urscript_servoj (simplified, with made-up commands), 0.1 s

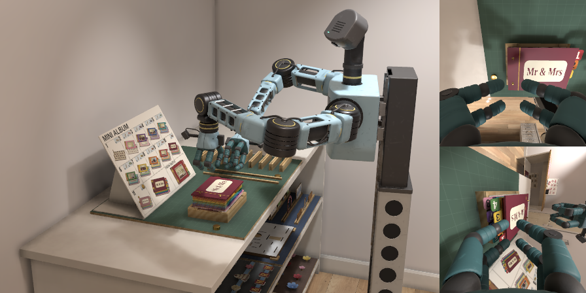R joints 99 33 -120 109 -7 7 93, 442 87 944, 12 88 -45, 6 45 89, 10, tips 19 -13 130, 19 13 131, -19 13 131, -19 -12 131. L joints 96 61 -87 102 -86 97 -57, 474 282 989, 0 0 -100, -15 -99 0, 21, tips 19 19 109, 19 -19 109, -19 -18 109, -19 19 109. Torso joints 668. Base. Camera 58 2023 1669, 20 -93 -32, -98 -21 0
right: servoj([1.7282, 0.5696, -2.0985, 1.9040, -0.1281, 0.1159, 1.6205])
right: rq_move(231)
right: set_thumb([0.019, -0.013, 0.130])
right: set_index([0.019, 0.013, 0.131])
right: set_middle([-0.019, 0.013, 0.131])
right: set_ring([-0.019, -0.012, 0.131])
left: servoj([1.6674, 1.0611, -1.5235, 1.7815, -1.4953, 1.6904, -1.0002])
left: rq_move(206)
left: set_thumb([0.019, 0.019, 0.109])
left: set_index([0.019, -0.019, 0.109])
left: set_middle([-0.019, -0.018, 0.109])
left: set_ring([-0.019, 0.019, 0.109])
set_torso([0.668])
set_base([0.000, 0.000, 0.0000])

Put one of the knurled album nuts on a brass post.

right: servoj([1.9772, 0.4779, -2.2407, 1.9282, -0.0582, 0.1452, 1.7523])
right: rq_move(230)
right: set_index([0.019, 0.014, 0.131])
right: set_ring([-0.019, -0.013, 0.131])
left: set_middle([-0.019, -0.019, 0.109])
left: set_ring([-0.019, 0.019, 0.110])
set_base([0.000, 0.000, -0.0001])
